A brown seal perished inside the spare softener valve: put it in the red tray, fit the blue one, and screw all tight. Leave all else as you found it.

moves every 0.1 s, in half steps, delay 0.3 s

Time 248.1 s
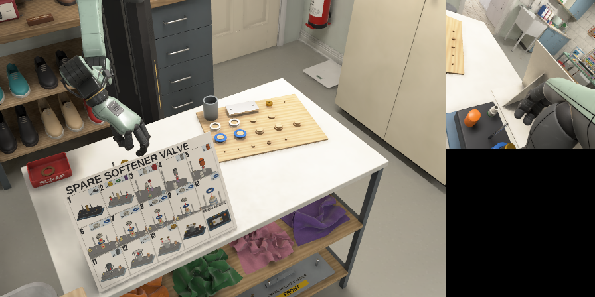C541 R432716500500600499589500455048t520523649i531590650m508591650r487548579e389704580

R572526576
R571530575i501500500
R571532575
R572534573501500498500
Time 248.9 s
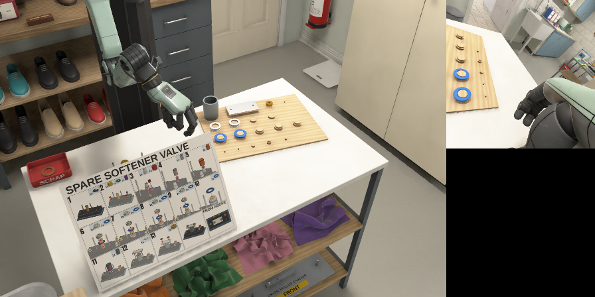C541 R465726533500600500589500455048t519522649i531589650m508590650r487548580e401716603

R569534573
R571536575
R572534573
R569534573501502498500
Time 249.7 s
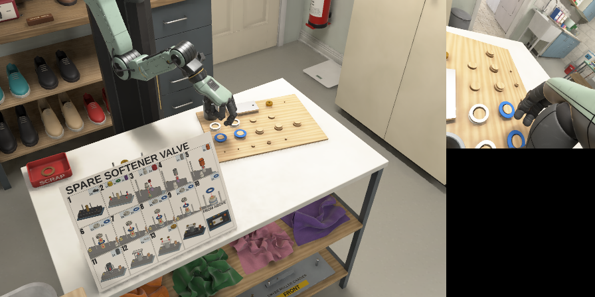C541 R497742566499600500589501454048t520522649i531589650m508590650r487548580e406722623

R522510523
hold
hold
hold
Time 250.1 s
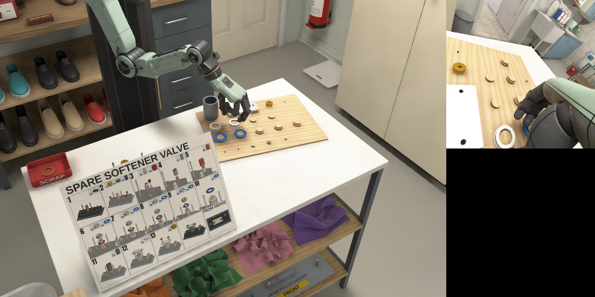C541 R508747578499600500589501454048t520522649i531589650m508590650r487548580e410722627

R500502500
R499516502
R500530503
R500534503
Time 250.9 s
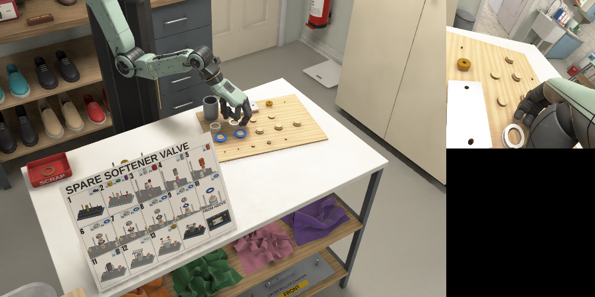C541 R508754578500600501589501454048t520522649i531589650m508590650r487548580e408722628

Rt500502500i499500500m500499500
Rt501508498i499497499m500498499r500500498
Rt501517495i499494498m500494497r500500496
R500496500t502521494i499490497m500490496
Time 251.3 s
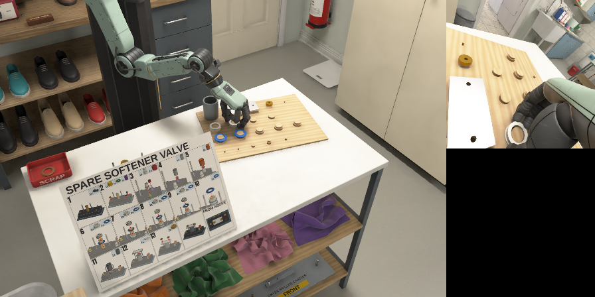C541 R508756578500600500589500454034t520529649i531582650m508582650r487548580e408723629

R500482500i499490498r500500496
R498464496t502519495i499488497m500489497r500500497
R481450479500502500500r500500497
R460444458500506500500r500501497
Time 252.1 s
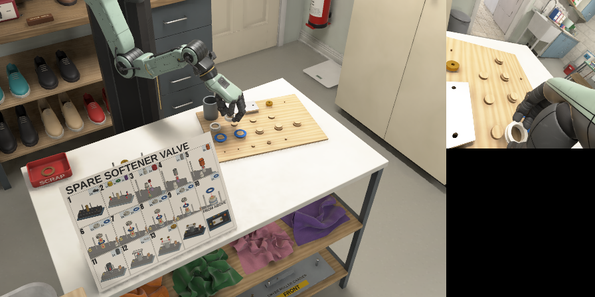C541 R502744572501600500587500451031t520532648i531582649m508581649r487549572e408722627

R428468424499508502500
R426468423499510502500r500501498
R428468424499510502500
R429466425500508503500
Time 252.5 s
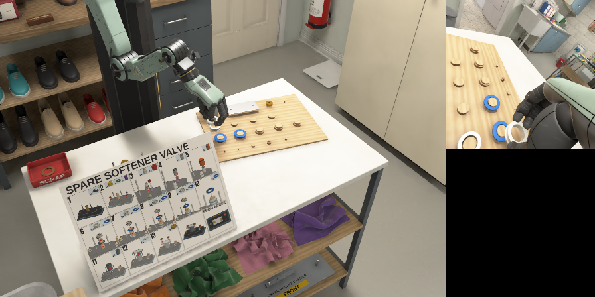C541 R486736556501600500584500445031t520532648i531582649m508581649r487550569e405722621

R429468425502508501500
R428468424500510500500
R428468424499510502500
R428466427499508502500
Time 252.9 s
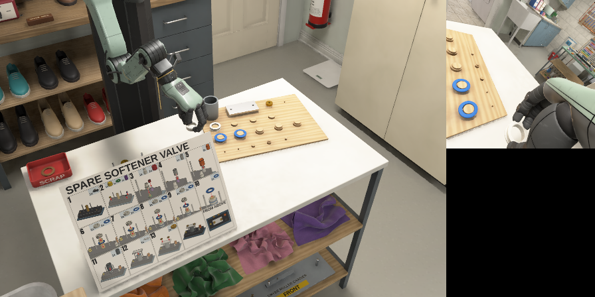C541 R470728539500600500580500440031t520532648i531582649m508581649r487551567e402720613

R428468424499508502500
R428472424500510500500
R428482424500510500500
R426492423499508502500
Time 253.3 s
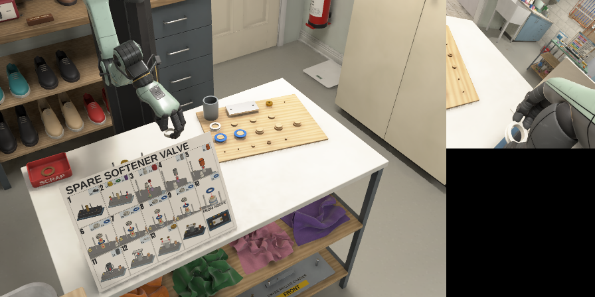C541 R454721522500600500576500435031t520532648i531582649m508581649r487551567e399716602

R428498424499508502500
R433502431499508502500
R447504448499508502500
R465502464
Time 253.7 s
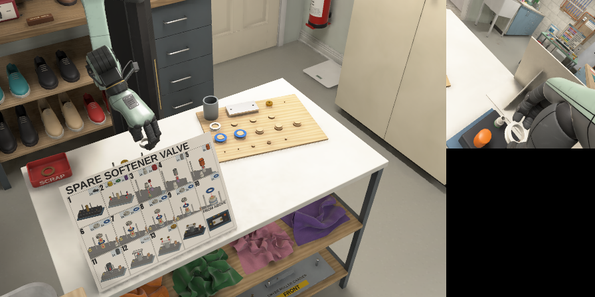C541 R437718505500600500571500430031t520532648i531582649m508581649r487551567e394711591

R484500482
hold
R502500501500502500500
hold
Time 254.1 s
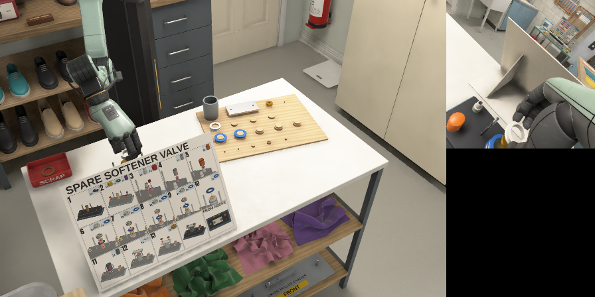C541 R427719494500600500568500427031t520532648i531582649m508581649r487551567e390707585

hold
R499516502
R499534502
R500538500
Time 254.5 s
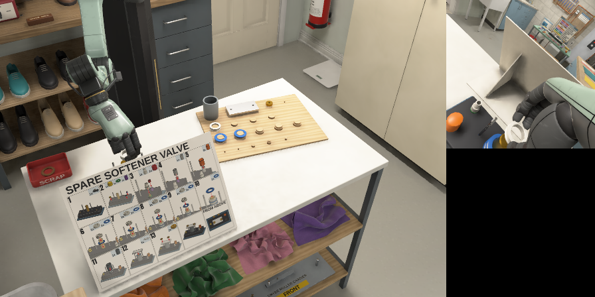C541 R427719494500600500567500426031t520532648i531582649m508581649r487551567e390707584

R500532500
R499524502
R499518502
hold
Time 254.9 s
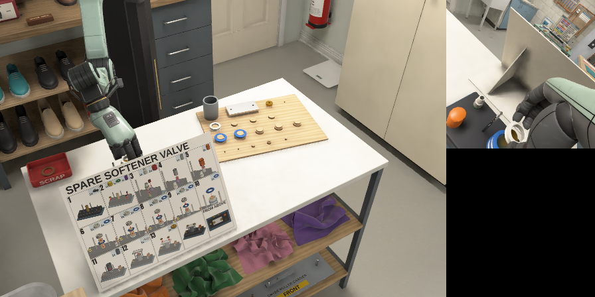C541 R427725494500600501567500426031t520532648i531582649m508581649r487551567e389709587

R500502500
hold
hold
R502514501
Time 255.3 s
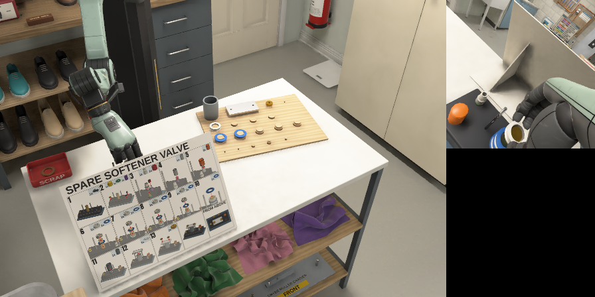C541 R426728494500600500567500426031t520532648i531582649m508581649r487551567e389710588

R500528500
R500532500
R500526500t502515496i498492498m499493497
R500516500t501505499i499497499m500497499
R500506500t500499500i500501500m500501500
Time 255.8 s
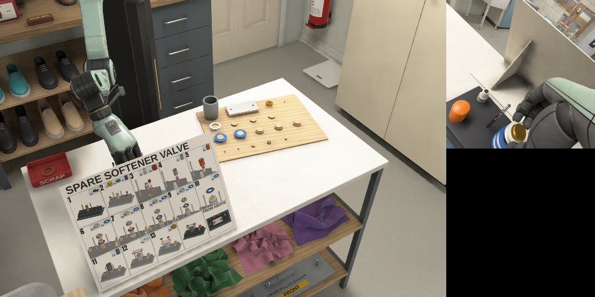C541 R426732494500600500567500426031t520532648i531582649m508581649r487551567e389711589

hold
Ri500501500m500501500
Rt499500500i500501500m500501500
Rt500498500i500503500m500503500
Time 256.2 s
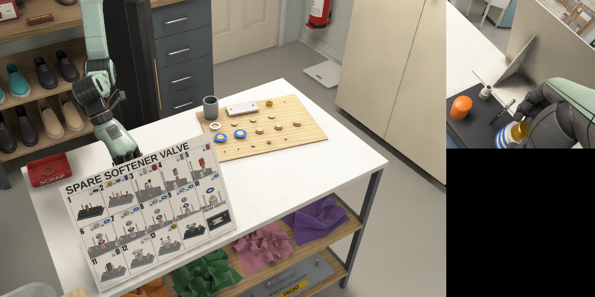C541 R427736494500600500567500426034t520530648i531583649m508582649r487551567e389712591

Rt500493500i500506500m500507500r500499503
Rr500499506
R500494500r500499506
R500480500r500499507
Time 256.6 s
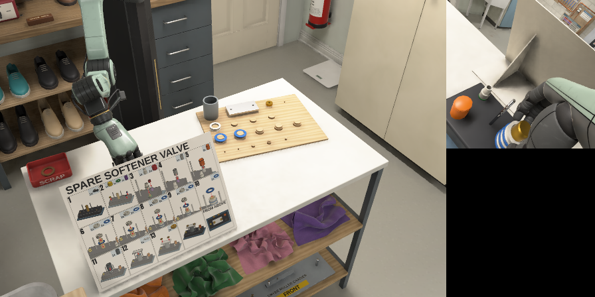C541 R427735494500600500567500426037t520528648i531585649m508585649r487551567e389712591

R500466500r500499506
R500452500r500499505
R500444500r500499503
R500444500
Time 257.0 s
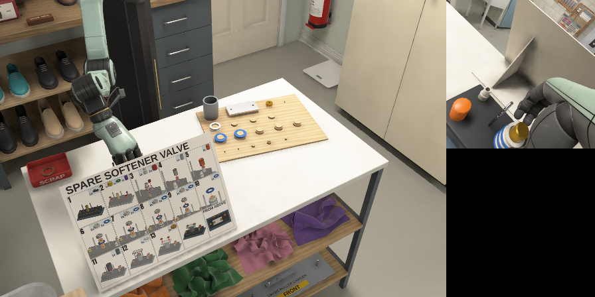C541 R427732494500600500567500426048t520523648i531590650m508590649r487549575e389711590

R509448507500500500500t500498500i499502500m500502500
R531456525
R556472542500502500500
R572492555500504500500
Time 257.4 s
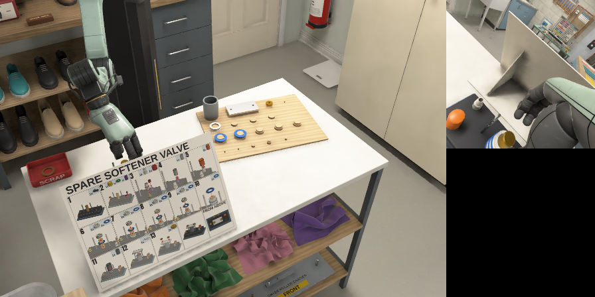C541 R427720494500600500567500426048t520522648i531590650m508590649r487548579e389708586

R578508562502504501500
R580518564502504501500
R578524562500504500500
R578528560
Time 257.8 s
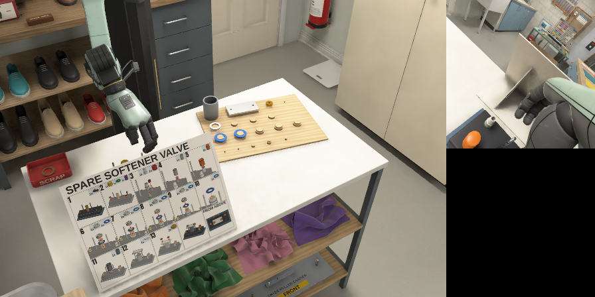C541 R440716504500600500566500425052t520521648i530592649m508592650r487548579e395709589

R578530560501502498500
R575534560501504498500
R575534560500504500500
R575536560500504500500
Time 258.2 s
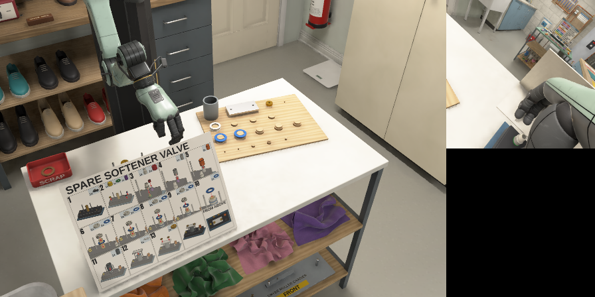C541 R457722518500600500564500423052t520521648i530592650m508592650r487548579e402714599

R576536558
R575536560500502500500
R573534559500504500500
R575534557500504497500
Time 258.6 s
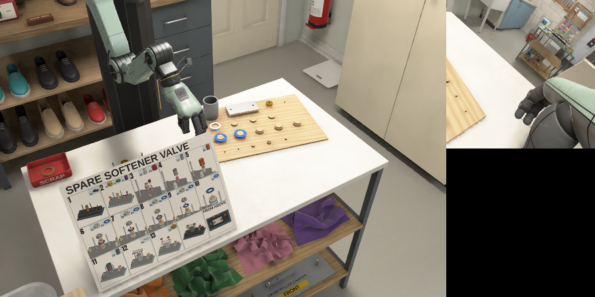C541 R475729531500600500561500421052t520521648i530592649m508592650r487548579e407717609

R576536558500504497500
R575536560500504500500
R575536560
R572534555498502499500
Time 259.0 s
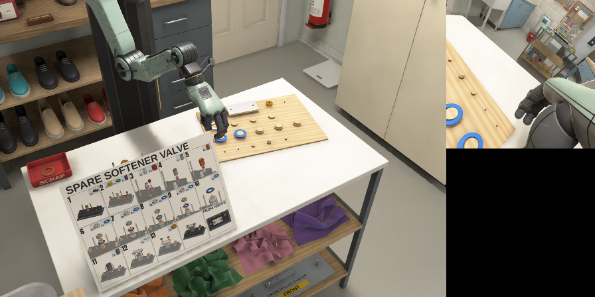C541 R492737544500600500559500419052t520521648i530592649m508592650r487548579e411718616

R562528547500504497500
R545520536
R527512524
R512504510
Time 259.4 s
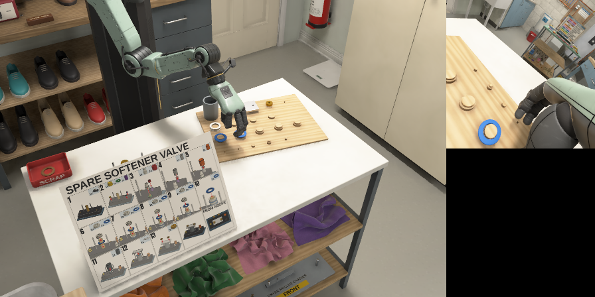C541 R508745557499600500557500418052t520521648i530592649m508592650r487548579e417717621

hold
R498500499500500500500
hold
R499506502
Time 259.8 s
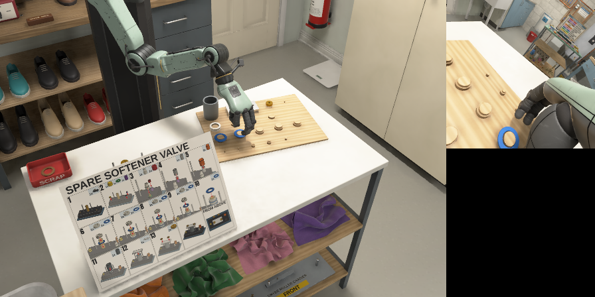C541 R513748561500600500556500417052t520521648i530592649m508592650r487548579e420717623

R500520500
R500532500
R500534500
R499528502t500503500i500498500m500498500
R499514502t500506500i500495500m500494500
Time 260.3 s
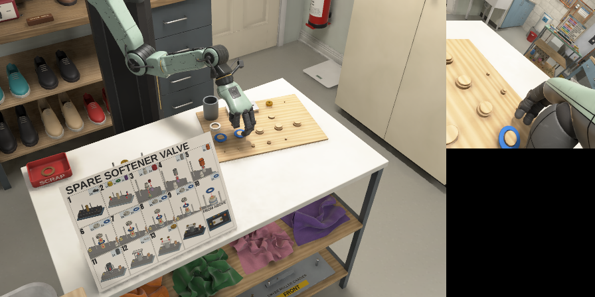C541 R513750561500600500556500417052t520521648i530592649m508592650r487548579e420717623

R500504500t500509500i500491500m500491500
Rt500511500i500490500m500489500
Rt500502500i500499500m500499500
Rt501511498i500497499m500497498r500501498
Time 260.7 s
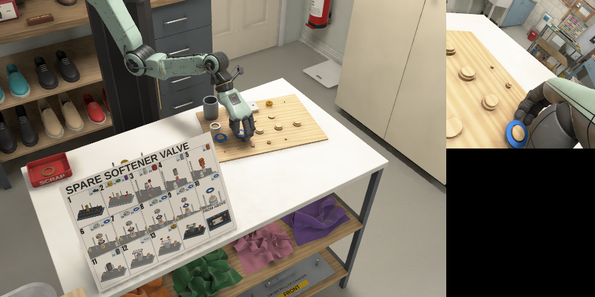C541 R513756562500600500556500417048t520523648i530590649m508590650r487548579e419718624

Rt502520495i499493498m500493497r500500496
R500494500t502523494i499490498m500490497
R500480500t502524494i499488498m500488497r500500497
R492464494i499487497r500500497
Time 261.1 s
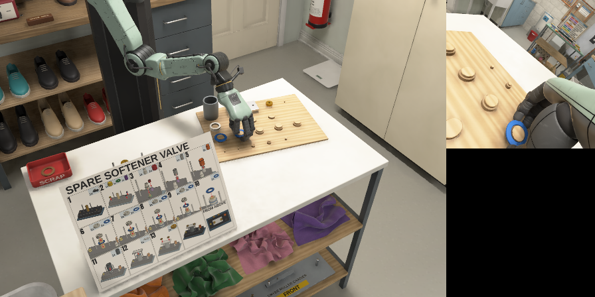C541 R513756561500600500556500417039t520528648i531585650m508585650r487548579e419717624

R473450479r500500497
R453446463r500500497
R435452450r500501497
R425460443
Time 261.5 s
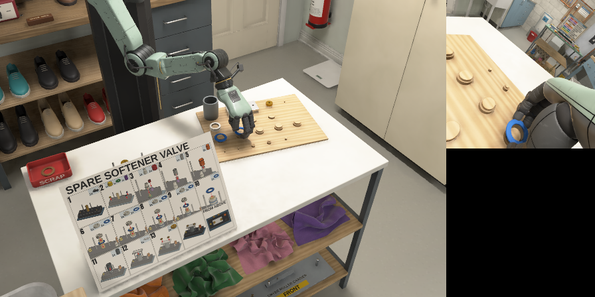C541 R513751561500600500556500417035t520530648i531585650m508584650r487549575e419717623

R425464440r500501497
R425466440
R422466440502498501500
R422466440r500501498
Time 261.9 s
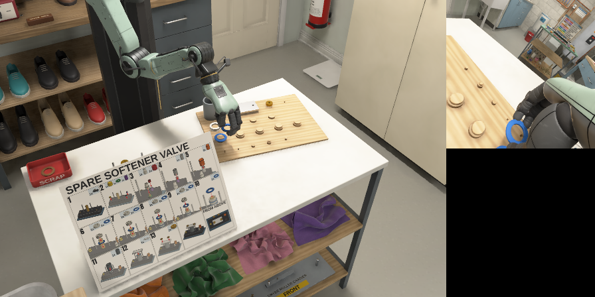C541 R499741551500600500556500417035t520530648i531584650m508584650r487549571e415718620

R423464439
R423466439
R423466439
R424466442
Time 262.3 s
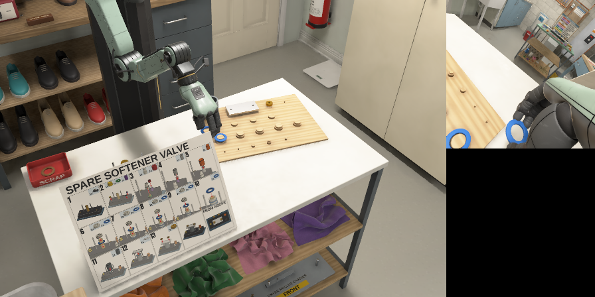C541 R482733537501600500557500418035t520530648i531584650m508584650r487550569e409718613

R424466442499500502500
R423466439
R422466438
R422474438
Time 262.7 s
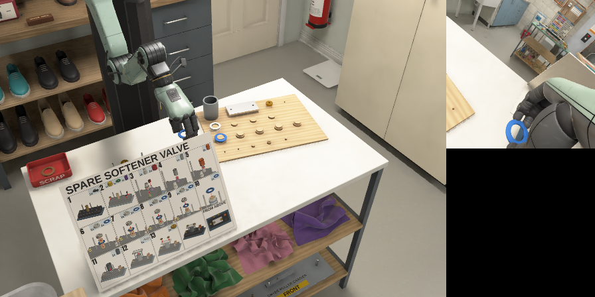C541 R465725524500600501557500418035t520530648i531584650m508584650r487551567e405716605

R421488439500498500500
R421498439
R424502442
R433502446
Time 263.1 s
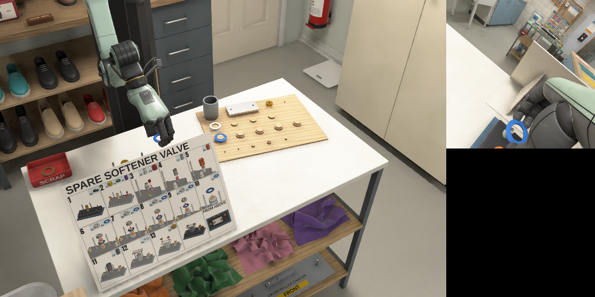C541 R447718510500600500557500418035t520530648i531584650m508584650r487551567e400713596

R450502460
R470500476t503523493i498487497r500501500
R486500492
hold
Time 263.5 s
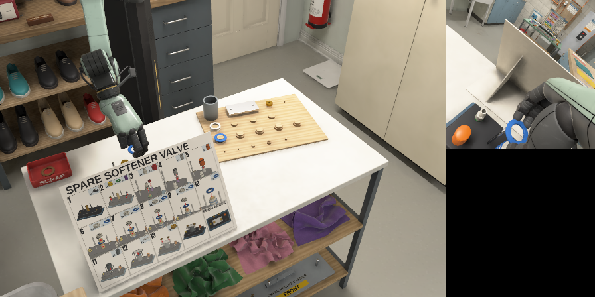C541 R431718497500600500558500419035t520530648i531584650m508584650r487551567e392709588

R500500500
hold
R500508500
R499526502
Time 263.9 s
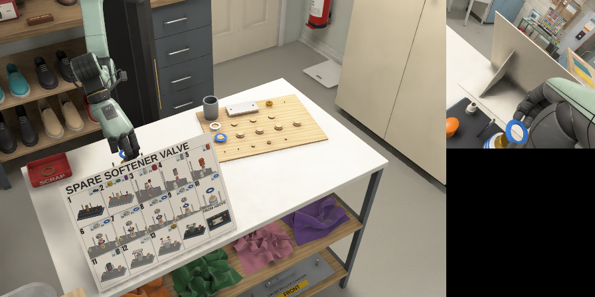C541 R426718494500600500558500419035t520530648i531584650m508583649r487552567e391708586

R499542502
R500544500
R500538500
R499528502
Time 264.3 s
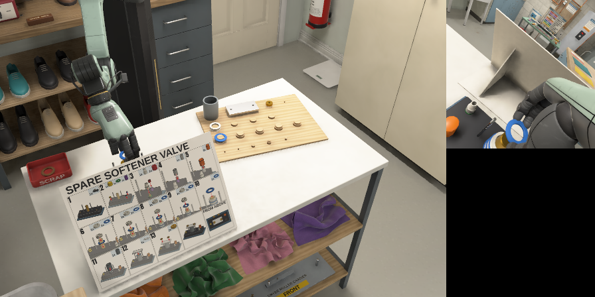C541 R426721494500600500558500419035t520530648i531585650m508583649r487552567e390709587

R499518502
hold
R500502500
hold
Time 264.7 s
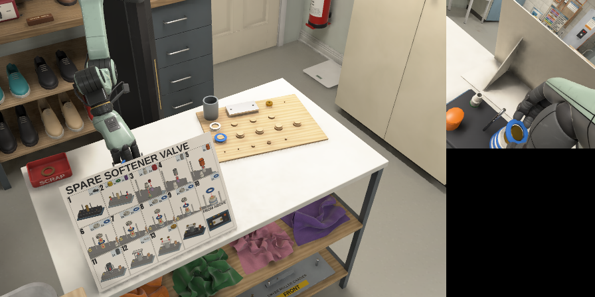C541 R426730494500600500558500418035t520530648i531585650m508583649r487552567e390712591

hold
R500514500
R500524500t502518496i498490498m500492497
R500520500t501506499i499497499m500497499
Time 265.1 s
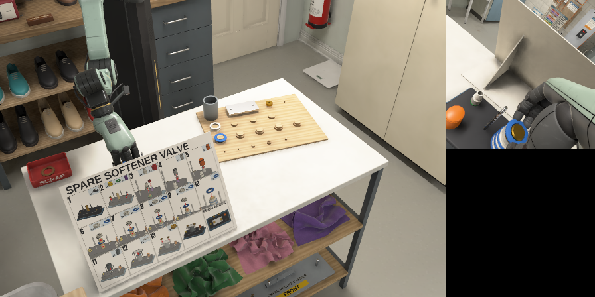C541 R426731494500600500558500418035t520530648i531585650m508583649r487552567e390712591

Rt500499500i500501500m500501500
hold
Ri500501500m500501500
R500500500t500500499i500501500m500501500
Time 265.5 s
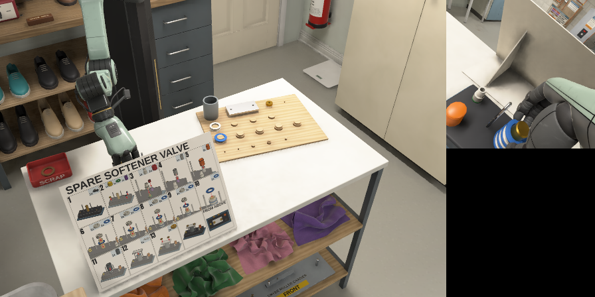C541 R426734494500600500558500418037t521529648i531585650m508584649r487552567e389713593

Rt500498500i500503500m500503500
Rt499492500i500507500m500507500r500499503
Rt499492501i500506500m500507500r500499506
R500486500t499494500i500503500m500504500r500499506
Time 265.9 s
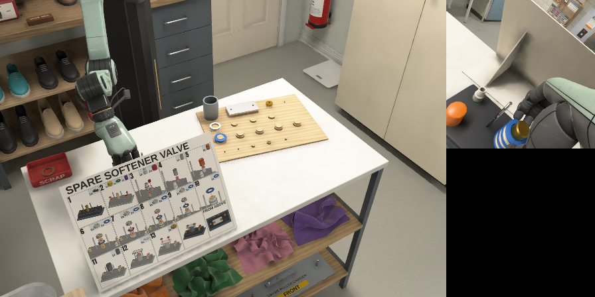C541 R426734494500600500558500418040t521527648i531587650m508586650r487552567e389713593

R500464500t500498500r500499507
R500442500r500499506
R500426500r500498505
R510430513502496501500t500503500i500497500m500497500r500499503
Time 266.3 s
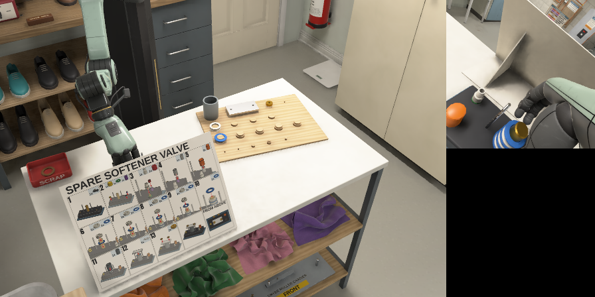C541 R426732494500600500558500418054t519520648i531593650m508592650r487550573e389713592

R528448535502492501500t500507500i499497500r500499501
R546474557500490500500t500501500i500499500m500499500r500500501
R558498572500488500500t500502500i500499500m500498500
R562510576503486500500t500498500m499500500
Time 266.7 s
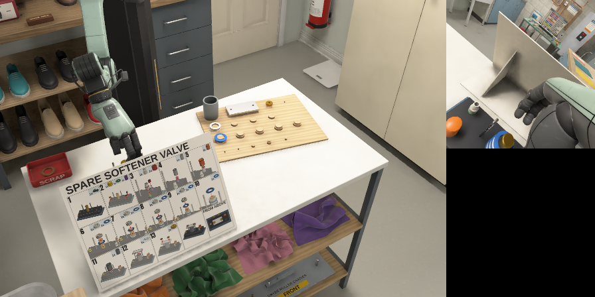C541 R428718496500600500559500420051t520521648i531591650m508591650r487548579e391709587

R564516577503486500500m500499500
R563520578501486498500m500501500
R563520578500486500500
R561518577502488501500
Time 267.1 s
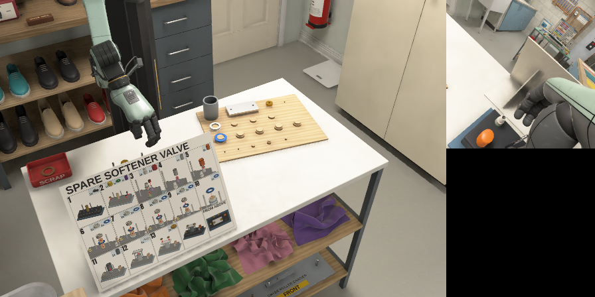C541 R441717512500600500567500425048t520523648i531590650m508589650r487548580e395713594

R563520578503488500500
R563522578501486498500
R562520576501486498500
R561520574501486498500
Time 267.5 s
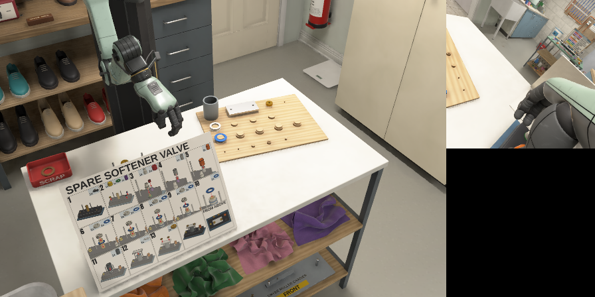C541 R455721529499600499574500432049t520522648i531590650m508590650r487549580e399717605

R561520577501486498500
R561520577500488500500
R561522577500488500500
R561526574501486498500
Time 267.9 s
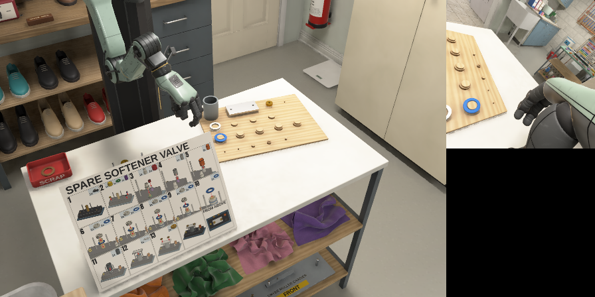C541 R469726546500600499580500441049t520522648i531590650m508590650r487549580e401721614

R558536572501486498500
R551548561501488498500
R537564547501488498500
R523566529501490498500
